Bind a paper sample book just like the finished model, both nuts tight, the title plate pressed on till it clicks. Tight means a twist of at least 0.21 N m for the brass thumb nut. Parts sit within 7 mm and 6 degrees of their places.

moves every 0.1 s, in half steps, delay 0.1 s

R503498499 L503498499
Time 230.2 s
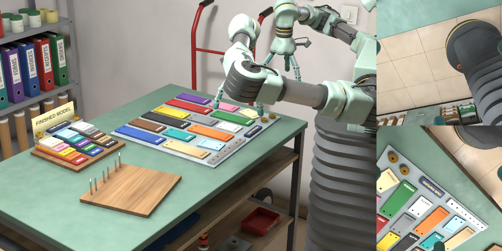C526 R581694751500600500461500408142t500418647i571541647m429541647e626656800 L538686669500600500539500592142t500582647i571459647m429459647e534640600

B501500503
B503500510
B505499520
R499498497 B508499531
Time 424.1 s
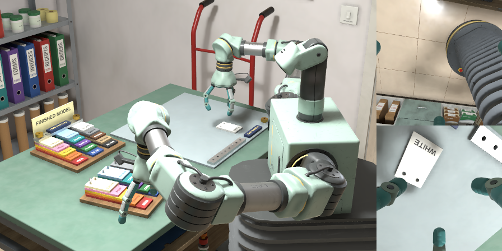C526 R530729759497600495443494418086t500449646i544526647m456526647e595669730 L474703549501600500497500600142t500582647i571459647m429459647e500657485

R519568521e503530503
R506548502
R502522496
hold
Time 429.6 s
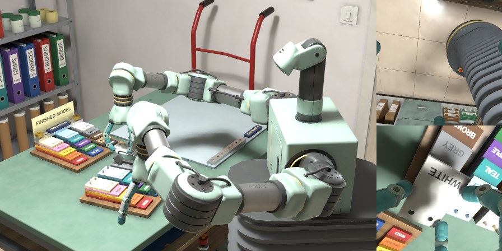C526 R442729676497600491461491408063t500456647i530521646m470521646e505689710 L474703549501600500497500600142t500582647i571459647m429459647e500656485

R503500499
hold
hold
R503500499502500501500
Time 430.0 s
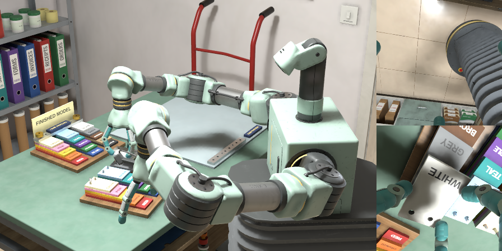C526 R441730676497600491461490408063t500456647i530521646m470521646e505689710 L474703549501600500497500600142t500582647i571459647m429459647e500656485

R503502499504500500500
R503504499
R503504499
R503504499
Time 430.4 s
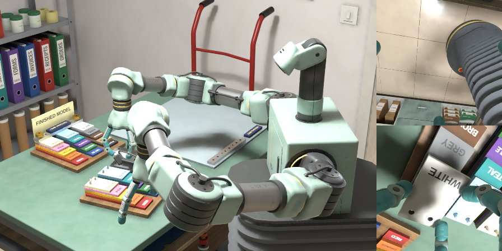C526 R441731676497600493461492408063t500456647i530521646m470521646e505690710 L474703549501600500497500600142t500582647i571459647m429459647e500656485

R503504499
hold
hold
hold
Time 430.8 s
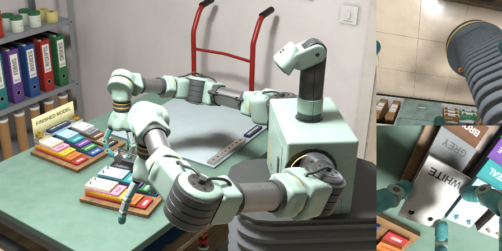C526 R441732676497600493461492408063t500456647i530521646m470521646e505690710 L474703549501600500497500600142t500582647i571459647m429459647e500656485

R503502499
R503506499
R503510499
R503510499
R503508499
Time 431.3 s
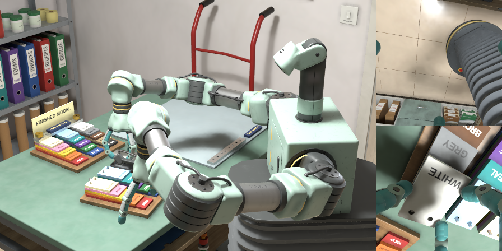C526 R441733676497600493461492408063t500456647i530521646m470521646e505691710 L474703549501600500497500600142t500582647i571459647m429459647e500656485

R503506499
hold
hold
R503500499
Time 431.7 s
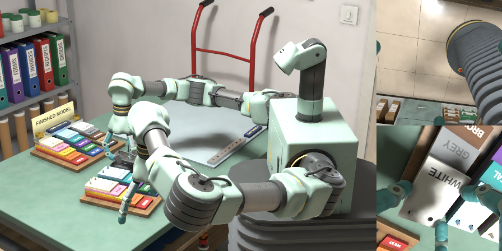C526 R442735676497600493461492408063t500456646i530521646m470521646e506692710 L474703549501600500497500600142t500582647i571459647m429459647e500656485

hold
hold
R501494498
R501490498
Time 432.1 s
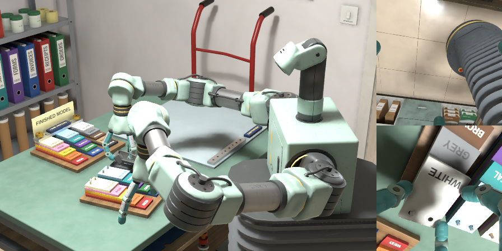C526 R442735676497600493461492408063t500456646i530521646m470521646e506692710 L474703549501600500497500600142t500582647i571459647m429459647e500656485

hold
R502494496
R503500497
R503502497500500500500
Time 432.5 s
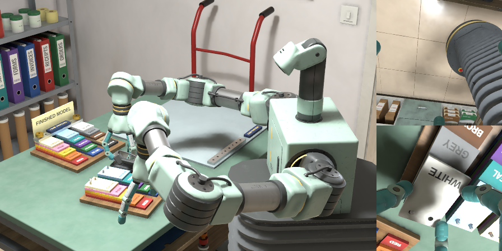C526 R441734676497600493461492408063t500456646i530521646m470521646e505692710 L474703549501600500497500600142t500582647i571459647m429459647e500656485

R503502499
hold
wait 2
R503506499
R503516499
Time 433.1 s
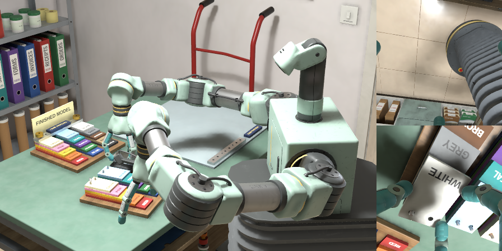C526 R441735676497600493461492408063t500456646i530521646m470521646e505692710 L474703549501600500497500600142t500582647i571459647m429459647e500656485

R503518499
R503514499i500496500
R503506497t500504499i503498500m497498500
R503504497t500499500i508501501m492501501
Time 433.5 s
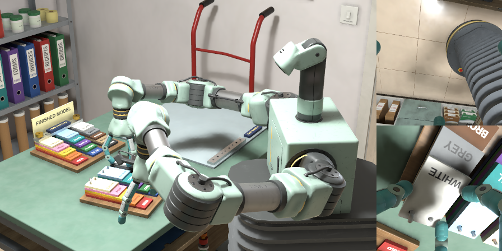C526 R441738676497600493461492408063t500456646i530521646m470521646e506694710 L474703549501600500497500600142t500582647i571459647m429459647e500656485

Rt500496500i511503501m489503501
Rt500496500i510503500m490503500
Rt500497500i506502500
hold
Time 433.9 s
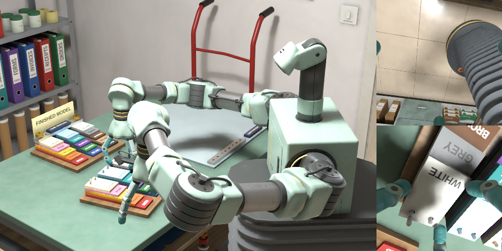C526 R442739676497600493461492408079t500452646i541524646m459524646e506694710 L474703549501600500497500600142t500582647i571459647m429459647e500656485

Ri501500500m499500500
R503492499
R503470499m501500500
R506444500500498500500t500501500i499500500m501499500
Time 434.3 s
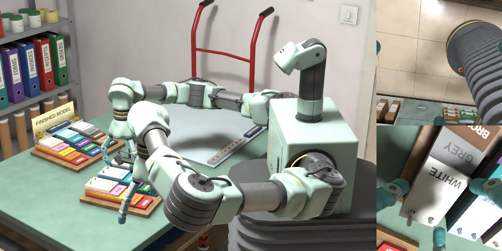C526 R442738676497600493461492408082t500452646i542524646m457525646e506694710 L474703549501600500497500600142t500582647i571459647m429459647e500656485

R532428511502488501500t500505500i494497500m506497500
R563428525503474499500t500503500i497498500m503498500
R604452542503456499500t500503500i497498500m504498500
R628474552503444499500t500507499i492495499m508495499
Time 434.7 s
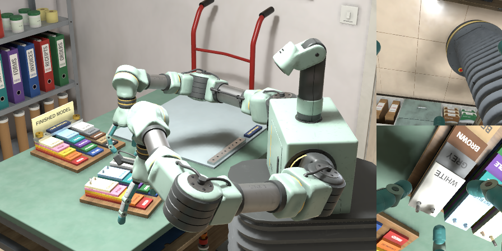C526 R450726680498600494473493404074t500455646i539522647m461522646e511686716 L474703549501600500497500600142t500582647i571459647m429459647e500656485

R644492561503438499500t500502500i498499500m502499500
R647498562503436499500t500505499i493496499m506496499
R648498560503436499500t500500501i501501501m499501501
R649498559503436499500t500502501i499500501m501500501
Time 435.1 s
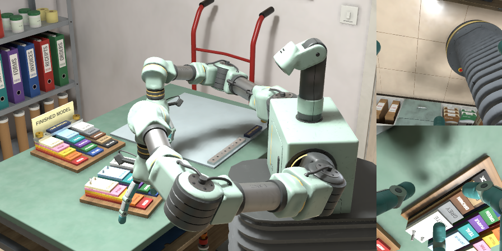C526 R475726691500600495511495401062t500460646i533519646m467519646e534684729 L474703549501600500497500600142t500582647i571459647m429459647e500656485

R647498558504436500500t500502500i496498500m503498500
R648498560504436500500t500503500i498499500m502498500
R648498560504436500500t500504499i496497499m504498499
R648496560503436499500t500503500i499499500m502499500
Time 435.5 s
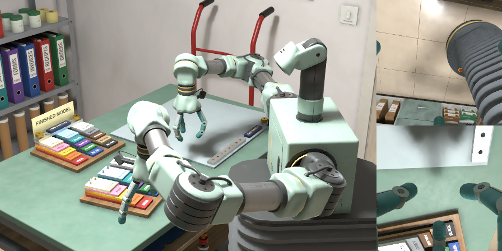C526 R501726701500600498548498412057t500463646i531518646m468518646e562680735 L474703549501600500497500600142t500582647i571459647m429459647e500657485

R646496560502436501500i496498500m503498500
R641500557502438501500t500505499i492496498m507496498
R619522548502450501500t500501500i499499500m501499500e646474468
R588548533502462501500i502501501m499501501e606492471
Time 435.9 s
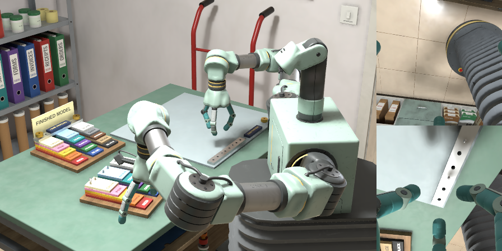C526 R525727712500600499576500435046t500467646i526515645m473515645e593673732 L474703549501600500497500600142t500582647i571459647m429459647e500657485

R549568518502478501500t500499501i504502501e553510483
R520568509
R504546502
R501522498
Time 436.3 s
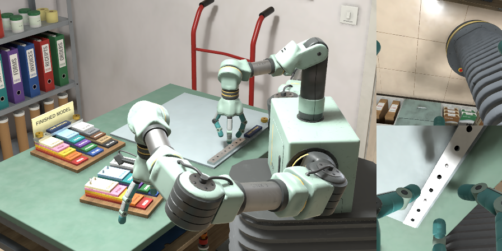C526 R531739714500600500582500443052t500466647i529517647m471517647e600675729 L474703549501600500497500600142t500582647i571459647m429459647e499656485

hold
hold
hold
R503518499
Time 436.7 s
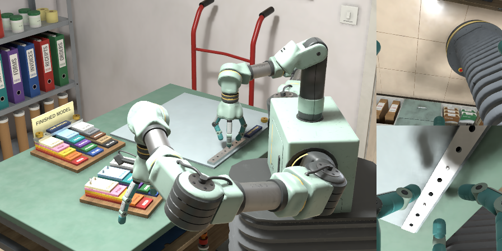C526 R531739714500600500582500443052t500466647i530517647m471517647e600675729 L474703549501600500497500600142t500582647i571459647m429459647e499656485

R503538499
R503552499
R501546498
R502532496
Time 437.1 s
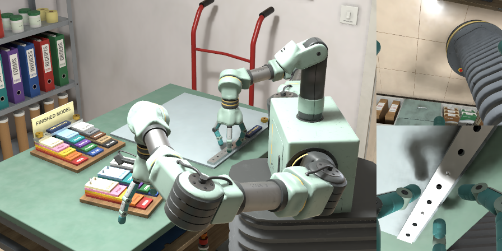C526 R531747714500600500582500443052t500466647i530517647m471517647e599676730 L474703549501600500497500600142t500582647i571459647m429459647e499656485

R502518496
hold
hold
Rm499500500
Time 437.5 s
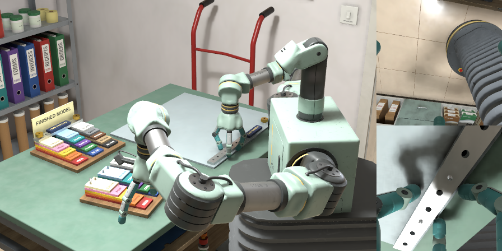C526 R531749714500600500582500443052t500466647i530517646m471517646e599677730 L474703549501600500497500600142t500582647i571459647m429459647e499656485

Rt500509500i493496500m507496500
Rt500512500i490494500m510494500
Rt500512500i490494500m510494500
Rt500501499i499500499m500499499
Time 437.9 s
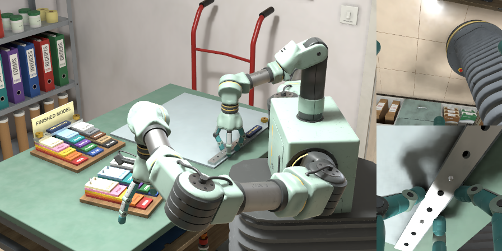C526 R531749714500600500582501443037t500473648i523514647m478514647e599677730 L474703549501600500497500600142t500582647i571459647m429459647e499656485

Rt500504497i498497497m502497497
Rt500507496i495495496m506494496
hold
Rt500508498
Ri497495499
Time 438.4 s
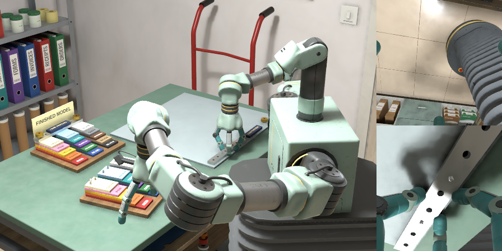C526 R531750714500600500582501443034t500473646i521513645m480513645e599677730 L474703549501600500497500600142t500582647i571459647m429459647e499656485

Rm503495498
Ri498495499m502495499
hold
R503496499
R503490499i499494499m502494499
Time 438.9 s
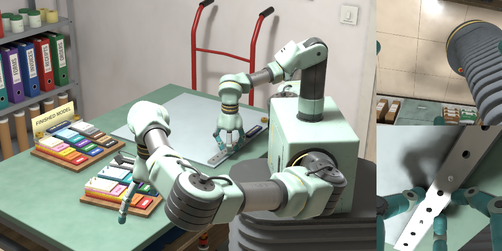C526 R531749714500600500582501443034t500473647i520513645m480513645e599677730 L474703549501600500497500600142t500582647i571459647m429459647e499656485

R503474499
R503448499i495496498m505496498
R503426499e503492497
R502412496
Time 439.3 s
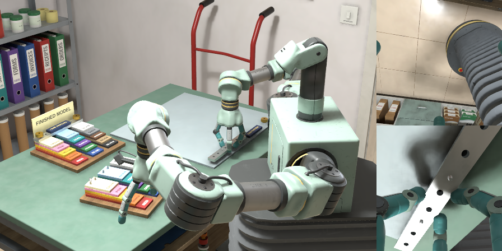C526 R532743714500600500582500443032t500473647i519512645m482513645e600675729 L474703549501600500497500600142t500582647i571459647m429459647e499656485

R492410492
R475412483500498500500t500506498i496497499m504497498
R442430469500496500500t500504499
R426458460t500498503i502501504m497501504
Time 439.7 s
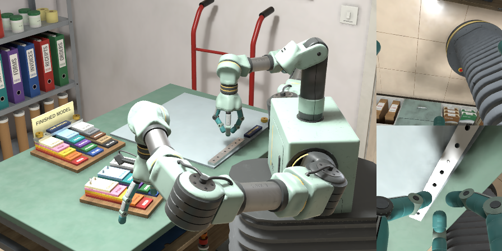C526 R528728712500600500583501444016t500483644i514508643m487508643e595673731 L474703549500600500497500600142t500582647i571459647m429459647e499656485

R443482470500496500500t500497502i503502502m497501502
R476496485t500496502i504502503m495502503
Rt500499501i501501501m499501501
hold
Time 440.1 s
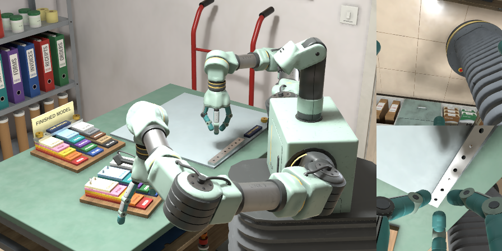C526 R520726708500600500584500445025t500480646i518510646m482510646e586674733 L474703549501600500497500600142t500582647i571459647m429459647e499656485

R511504500t500493500i506504500m494504500
R528528510
R550554521t500496500i504502500m496502500
R564568527t500492500i508504500m492505500
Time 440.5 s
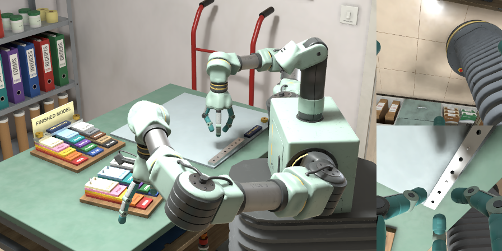C526 R524731710500600500584500445037t500473647i523513646m478513646e591673732 L474703549501600500497500600142t500582647i571459647m429459647e499656485

R561562526500498500500
R539538515t500494500
R517516505
R503502499500500500500i501501500
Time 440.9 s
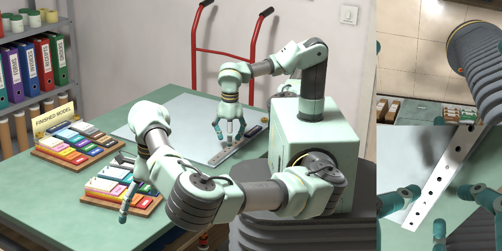C526 R532739713500600500584500446051t500466647i529516646m471517646e600672729 L474703549500600500497500600142t500582647i571459647m429459647e499656485

hold
hold
R503518499
R503538497e490516504
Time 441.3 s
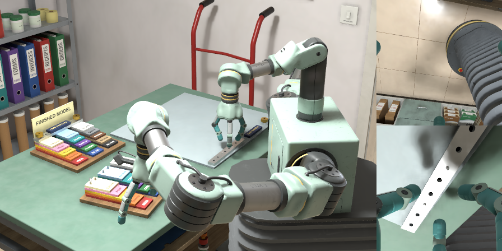C526 R531740714500600500584500446052t500466647i529517646m471517646e600672729 L474703549501600500497500600142t500582647i571459647m429459647e499656485

R503552497
R501546498
R501532498
R501516498
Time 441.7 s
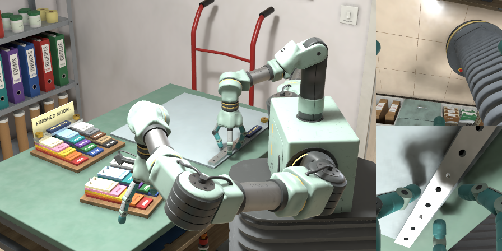C526 R531749713500600500584500446052t500466647i529517646m471517646e598675730 L474703549501600500497500600142t500582647i571459647m429459647e499656485

R503506499
R503500499
hold
Rt500504500i497498500m503498500
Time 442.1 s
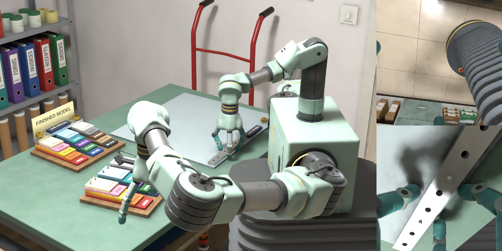C526 R531749713500600500584500446052t500466647i529517646m471517646e598675730 L474703549501600500497500600142t500582647i571459647m429459647e499656485

Rt500512500i490494500m509494500
Rt500512500m509494500
Rt500508500m500499500
R503500499t500501498i499499498m503496498
Rt500504497i496496497m507493496
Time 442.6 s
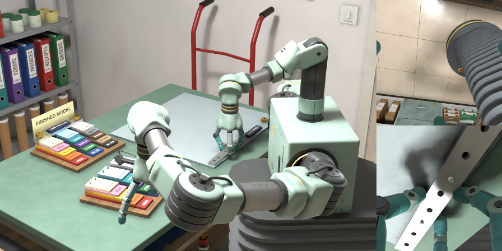C526 R531749713500600500584501446039t500474648i522514647m475517647e598675730 L474703549501600500497500600142t500582647i571459647m429459647e499656485

Rt500506496i495495496m508493496
Rt500508498i494494498m508493497
Ri495494498m505494498
Rm503495499
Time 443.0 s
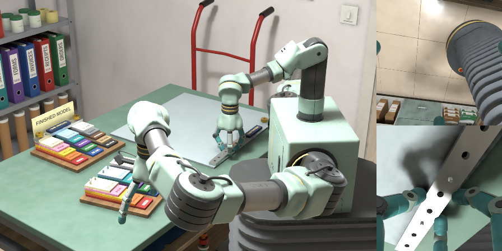C526 R531749713500600500584500446034t500474646i520513645m480514645e598675730 L474703549501600500497500600142t500582647i571459647m429459647e499656485

hold
Ri497493498m502495499
hold
R503492499
R503484499
R501460498
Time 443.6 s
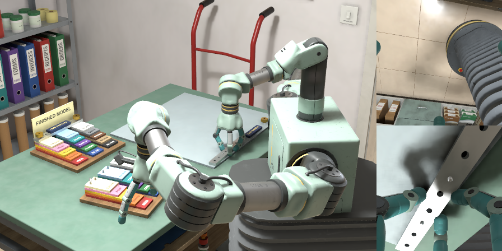C526 R531749714500600500584500446034t500473647i520513645m480514645e598675730 L474703549501600500497500600142t500582647i571459647m429459647e499656485

R501438498t500509496i498493498m501495499
R502418496
R500412496e503490499
R485410489
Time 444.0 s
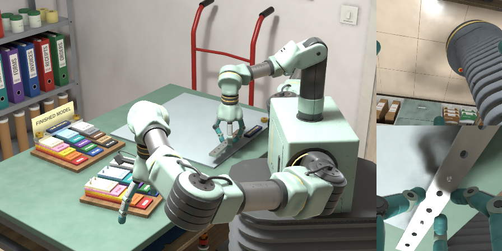C526 R531737713500600500584500446034t500473646i520512645m480514645e600672729 L474703549501600500497500600142t500582647i571459647m429459647e499656485

R461416479500498500500
R424440459500496500500
R390468443500494500500t500508497i498493498m500495499
R367490431500494500500
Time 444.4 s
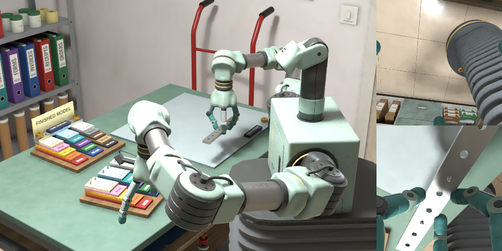C526 R520726708500600500585500447034t500473646i520512645m480513645e586673733 L474703549500600500497500600142t500582647i571459647m429459647e499656485

R361496428502494501500
R362496426501494503500
R364496425501494503500
R364496425501492503500t500509497m499495500e325544463 Le499498502
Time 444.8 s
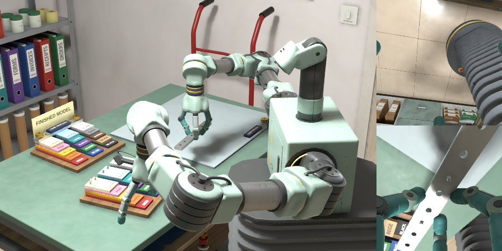C526 R495726696499600501587501450034t500473646i521512645m480513645e553682734 L474703549501600500497500600142t500582647i571459647m429459647e499656485

R362496426501492503500
R361496428501492503500
R361496428501494503500
R364496427501494503500
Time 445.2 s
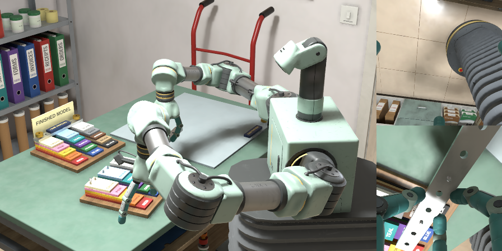C526 R470726683499600501589501454034t500473646i520512645m479513646e525686724 L474703549501600500497500600142t500582647i571459647m429459647e500656485

R364496427501494503500 L503498499
R364496427501492503500e381480406
R363496429501492503500
R370498432
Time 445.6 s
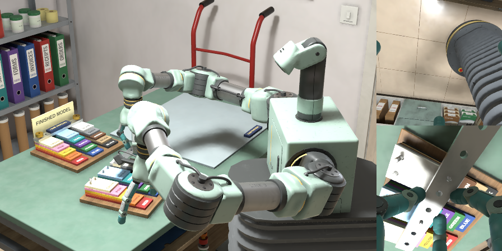C526 R446726671499600501591501458034t500473646i520512645m479513646e503683709 L474703549501600500497500600142t500582647i571459647m429459647e500656485

R386502441500494504500
R424516459
R462528482
R491526496
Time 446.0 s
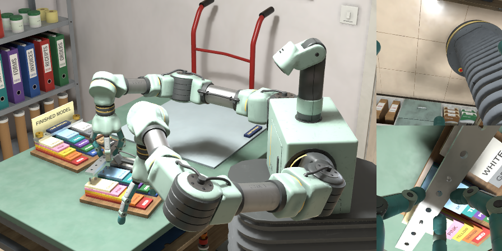C526 R430729662498600501592502461034t500473646i520512645m479513646e492683695 L474703549501600500497500600142t500582647i571459647m429459647e500656485

hold
hold
hold
hold
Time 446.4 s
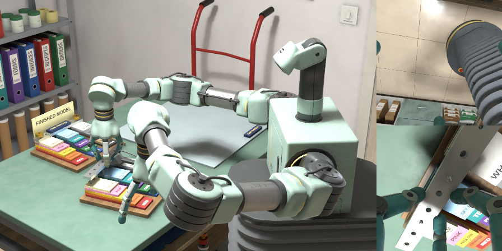C526 R430731663497600501592503461034t500473646i520512645m479513646e492684695 L474703549501600500497500600142t500582647i571459647m429459647e500656485

R504500500498502504500
R504502500498504506500
R504504502
R503502499
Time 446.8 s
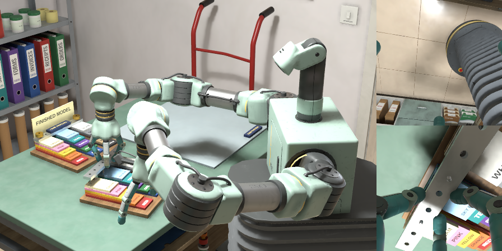C526 R430732663495600500591504459034t500473646i520512645m479513646e493686697 L474703549501600500497500600142t500582647i571459647m429459647e500656485

R503502499
R503502499
R503502499
hold
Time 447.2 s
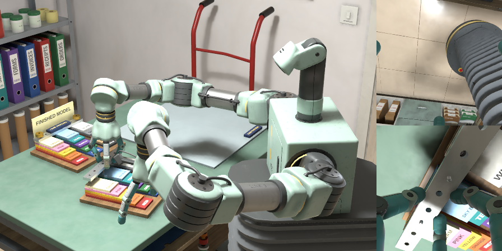C526 R430733663495600500591504459034t500473646i520512645m479513646e493686697 L474703549501600500497500600142t500582647i571459647m429459647e500656485

hold
hold
R503490497498500499500
R503488497496500500500
hold
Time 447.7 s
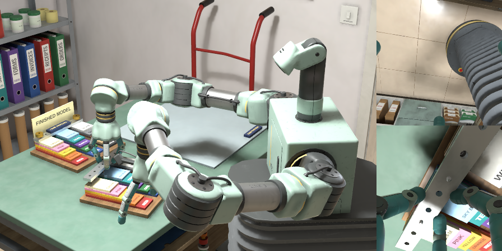C526 R430732663495600499591504459034t500473646i520511645m479513646e493686697 L474703549501600500497500600142t500582647i571459647m429459647e500656485

R504496500
R504500500
R503502499
hold
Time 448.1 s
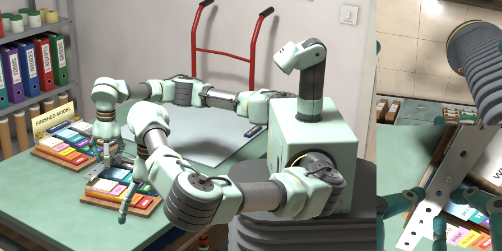C526 R430732663495600498591504459034t500473646i520511645m479513646e494687697 L474703549501600500497500600142t500582647i571459647m429459647e500656485

hold
hold
R503492499502500501500
R500490500504500502500
hold
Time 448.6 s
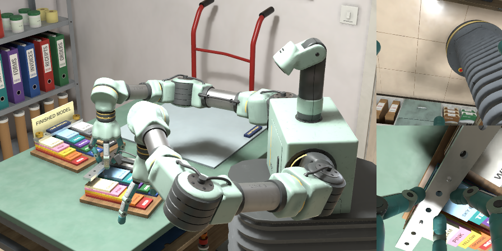C526 R430732663495600499591504459034t500473646i520511645m479513646e494686697 L474703549501600500497500600142t500582647i571459647m429459647e500656485

R501496498
R503500499
R503502499
R503502499
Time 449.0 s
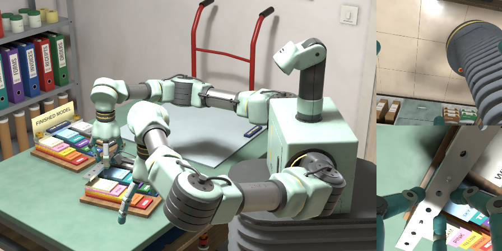C526 R429732663495600500591505459034t500473646i520511645m479513646e493686697 L474703549501600500497500600142t500582647i571459647m429459647e500656485

hold
hold
R503496499
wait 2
R504490500497500501500
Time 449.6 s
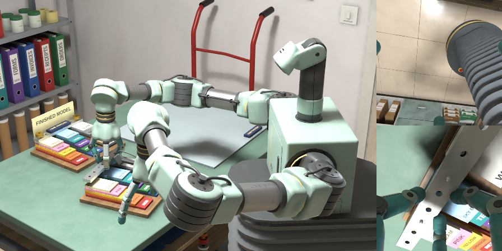C526 R429733663495600500591505459034t500473646i520511645m479513646e493687697 L474703549501600500497500600142t500582647i571459647m429459647e500656485

R506486502495500502500
R506488502
R506496502i499494499m499494499
R504502500
